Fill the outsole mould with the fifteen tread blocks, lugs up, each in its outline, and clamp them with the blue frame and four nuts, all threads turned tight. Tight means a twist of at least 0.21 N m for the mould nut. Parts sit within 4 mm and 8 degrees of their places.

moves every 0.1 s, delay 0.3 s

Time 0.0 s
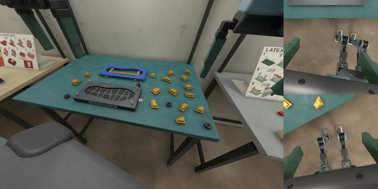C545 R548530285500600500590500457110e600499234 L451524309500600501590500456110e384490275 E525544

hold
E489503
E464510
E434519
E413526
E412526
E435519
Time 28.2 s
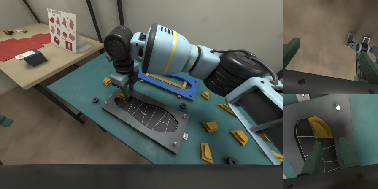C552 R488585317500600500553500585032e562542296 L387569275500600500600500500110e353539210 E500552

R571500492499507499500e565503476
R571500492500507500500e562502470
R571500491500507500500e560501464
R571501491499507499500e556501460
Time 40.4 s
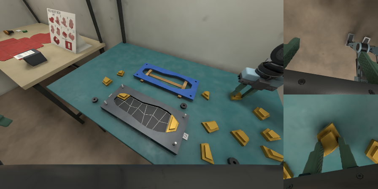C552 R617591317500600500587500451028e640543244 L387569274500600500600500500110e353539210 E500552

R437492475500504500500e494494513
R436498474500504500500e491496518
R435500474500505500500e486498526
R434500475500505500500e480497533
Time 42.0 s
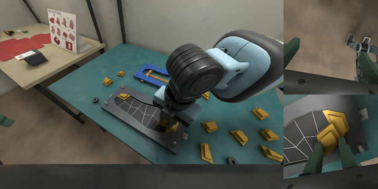C552 R521583281501600500574500433028e596536289 L387570275500600500600500500110e353539210 E500552

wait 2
R500500500
R500502500
R500503500
R500503500
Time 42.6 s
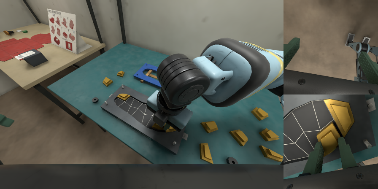C552 R518586280500600500574500433028e594538290 L387570275500600500600500500110e353539210 E500552

R501503500
R501504500
R500505500
R499506499
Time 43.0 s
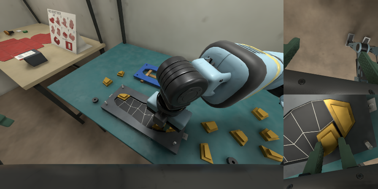C552 R518587280500600500574500433028e594538290 L387570275500600500600500500110e353539210 E500552

R500505499
R500504497
R500503496
hold
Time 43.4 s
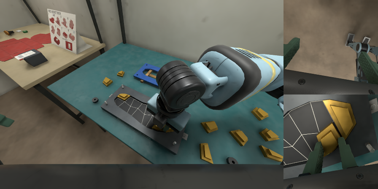C552 R518589279500600500574500433028e594540290 L387570275500600500600500500110e353539210 E500552

hold
R500501499499500500510
R500501499499500500505
R501500500
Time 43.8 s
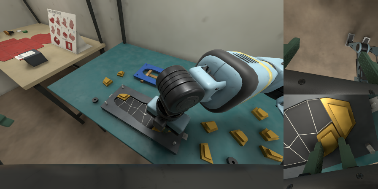C552 R518591279500600500574500433028e594541290 L387570275500600500600500500110e353539210 E500552

hold
hold
hold
hold
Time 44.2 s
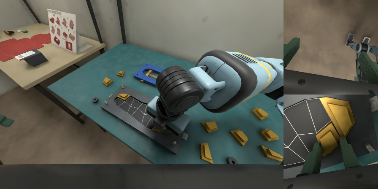C552 R518591278500600499574500433033e594541290 L387570275500600500600500500110e353539210 E500552

hold
R500494500
R503488501501499500510
R513482505501498500500
R526481508500496500500
R544487512499493500500
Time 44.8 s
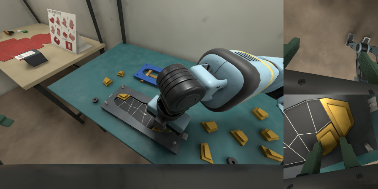C552 R518589278500600500574500433033e594540290 L387570275500600500600500500110e353539210 E500552

R558495513499491500500
R565500510500490500500
R567500505500489499500
R565500499500489499500
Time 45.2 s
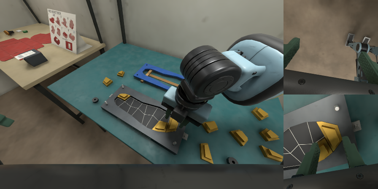C552 R532583282499600500579500439043e606538285 L387570275500600500600500500110e353539210 E500552

R564500494500490499500
R563500488499489500500
R562500483499489500500
R561500477500489499500
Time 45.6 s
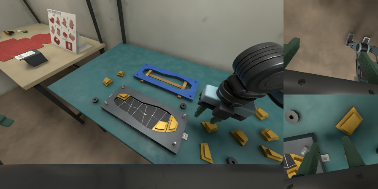C552 R560583284500600501588501452043e630541262 L387570275500600500600500500110e353539210 E500552

R560500472500489499500
R558500467500489500500e509499415
R554502463499490500500e499503418
R544506465499492500500e493506429
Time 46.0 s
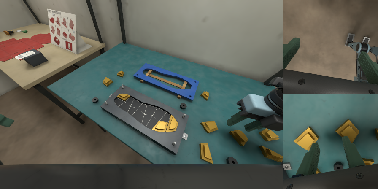C552 R587583275500600501594500467043e644541231 L387570275500600500600500500110e353539210 E500552

R533510472500493500500e489502445
R520511483
R508508492
R502504498
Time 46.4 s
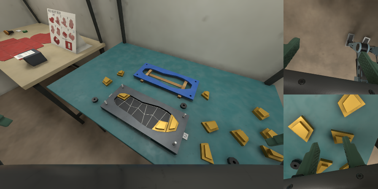C552 R608584261499600501598501480043e644541196 L387569275500600500600500500110e353539210 E500552

hold
hold
hold
R500502501
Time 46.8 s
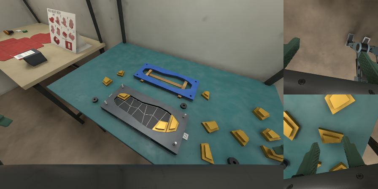C552 R611587257500600501598501482043e642541187 L387569275500600500600500500110e353539210 E500552

R501504501499500499500
R501508501
R501512501
R500514501
R500513500
R500509500
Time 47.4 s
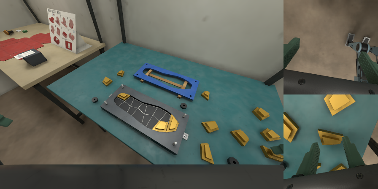C552 R612589258500600500598500482043e642540188 L387569275500600500600500500110e353539210 E500552

R500505500
hold
hold
R500500500500500500477
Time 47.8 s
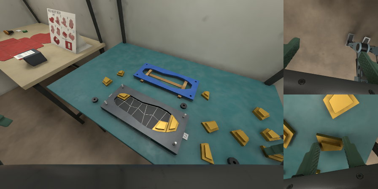C552 R612594258500600500598499482043e642540187 L387569275500600500600500500110e353539210 E500552

hold
hold
hold
hold
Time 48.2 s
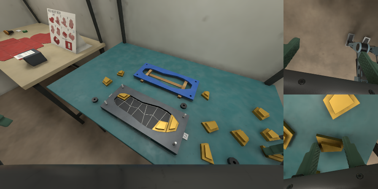C552 R612595258501600500598499482041e642540187 L387569275500600500600500500110e353539210 E500552

hold
R499495501
R497487503500498500500
R488473511500493500500
R477461521500488500500
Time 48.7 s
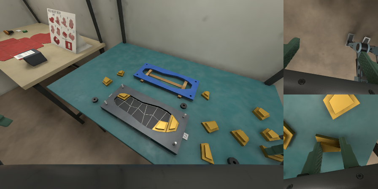C552 R612594258501600500598499482032e642540187 L387569275500600500600500500110e353539210 E500552

R465462530500481500500
R455470535500475500500
R447482536499472500500
R444493534499472501500e488496582 Le501500500
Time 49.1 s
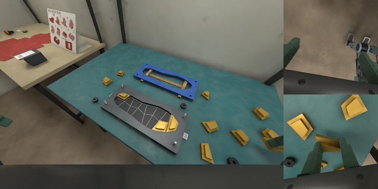C552 R605582264501600500600499495032e645540197 L387569275500600500600500500110e353539210 E500552

R443500530500472501500e480495576
R442500527501471501500e473495572
R440501522500471501500e466498569
R439500520500471501500e460496564
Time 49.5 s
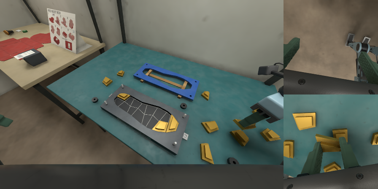C552 R582575279500600499594500535032e644539232 L387569275500600500600500500110e353539210 E500552

R437500516500471501500e453495560
R437501512500472500500
R437506508500472500500
R439511505500473501500
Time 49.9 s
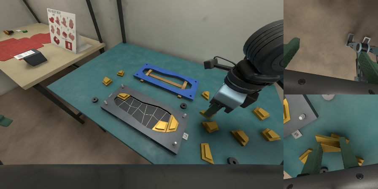C552 R556576288500600499570500572032e630538262 L387569275500600500600500500110e353539210 E500552

R449517502500478501500
R463520500500485501500
R480516499500492501500
R492510500501496501500
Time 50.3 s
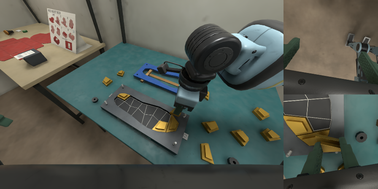C552 R530579292501600499536500593032e607538283 L387569275500600500600500500110e353539210 E500552

R499504500
R500501500500500500500
hold
R500500500
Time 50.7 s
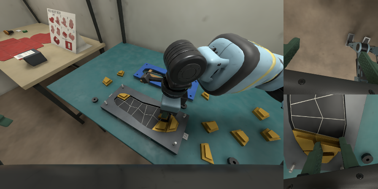C552 R522585292500600500525500597032e598542289 L387569275500600500600500500110e353539210 E500552

hold
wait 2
R501501499e502496499
R501503498
R501505498
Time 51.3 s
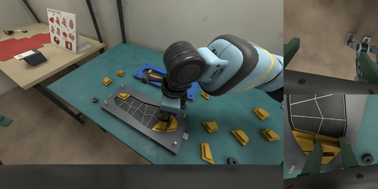C552 R522585292500600500525500597032e598542289 L387569275500600500600500500110e353539210 E500552

R500506499
R500505500
R500505500
R501504499
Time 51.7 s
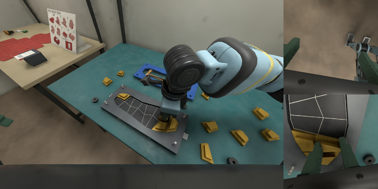C552 R522587291500600500525500597032e598542288 L387569275500600500600500500110e353539210 E500552

R503502498
R504501498
R504501498
R504501498
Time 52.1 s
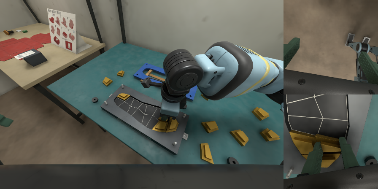C552 R523589291500600500525500597032e599544288 L387569275500600500600500500110e353539210 E500552

R504501498
hold
hold
R500499500500500500500
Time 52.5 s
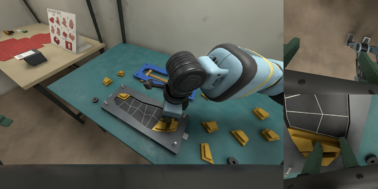C552 R524590290500600500525500597032e600544287 L387569275500600500600500500110e353539210 E500552

hold
hold
hold
R500500500500500500510
R500500500500500500506
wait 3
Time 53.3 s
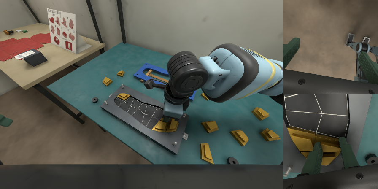C552 R524590290499600500526500597032e601544287 L387569275500600500600500500110e353539210 E500552

hold
R501495499
R504487498499500499500
R514473497
R526461496
R542460493
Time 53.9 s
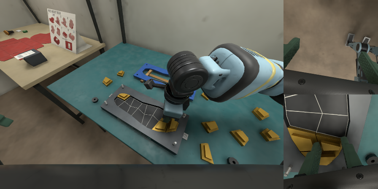C552 R525589290500600500526500597038e601544287 L387569275500600500600500500110e353539210 E500552

R555467490e550475462
R563481488e556482449
R565492488e555498443
R565499488e547508440
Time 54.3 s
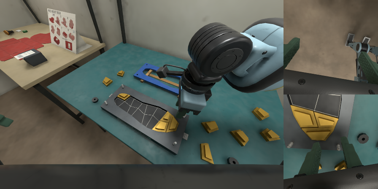C552 R535575288500600500526500597038e610537281 L387569275500600500600500500110e353539210 E500552

R566501488
R566501488499500499500
R566500488
R565500488
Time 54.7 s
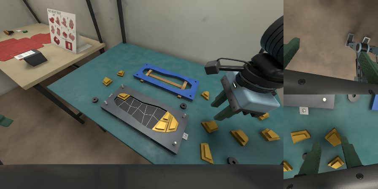C552 R563570283500600500526500597038e633534257 L387569275500600500600500500110e353539210 E500552

R564501488
R557500490
R547500492
R531500495
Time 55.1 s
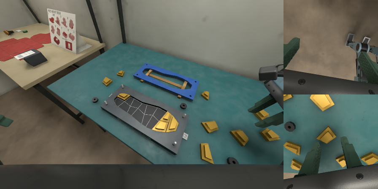C552 R591570277500600500526500597038e645538228 L387569275500600500600500500110e353539210 E500552

R516500498
R506500500
R502500500499500500500
R500500500
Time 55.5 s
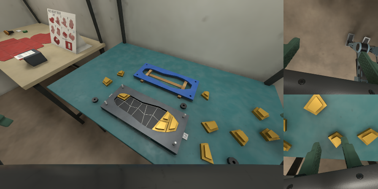C552 R611570274500600500526500597038e646540210 L387569275500600500600500500110e353539210 E500552

R499500500500500500500
hold
B500503496
B501507490
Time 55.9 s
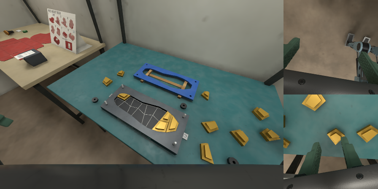C552 R613570273500600499526501597038e646540209 L387569275500600500600500500110e353539210 E500552

B502512482
B503518474
B504523467
B505526461
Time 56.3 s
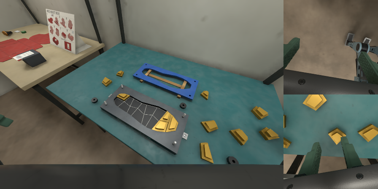C552 R612570273500600499525500597038e646540209 L387569275500600500600500500110e353539210 E500552

B505529457
B506532453
B506535450
B507537446
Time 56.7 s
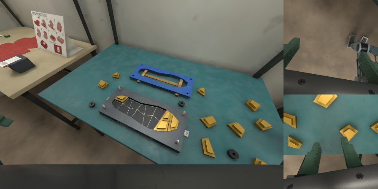C552 R613570273501600499526500597038e646540209 L387569275500600500600500500110e353539210 E500552

B507537445
R500500501 B507536446
B507536447
B506534449
